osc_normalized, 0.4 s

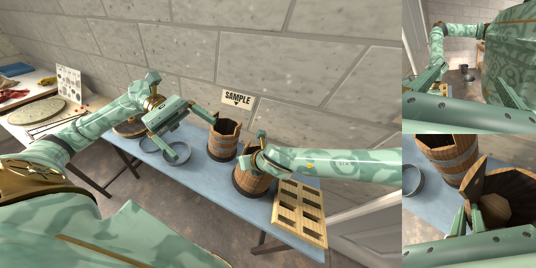R 461 25 176, 43 33 -84, 61 -79 0, 12. L 293 151 417, -27 -96 -7, -94 28 -19, 110. Base. Head 28 46. Camera 118 38 637, 62 33 -72, 47 -88 0

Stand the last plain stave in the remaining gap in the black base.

[-0.001, -0.006, 0.096, 0.004, 0.005, 0.001, 0.31, 0.076, 0.168, -0.296, 0.167, -0.002, 0.111, 0.12, 0.000, 0.000, 0.000, 0.000, 0.000]
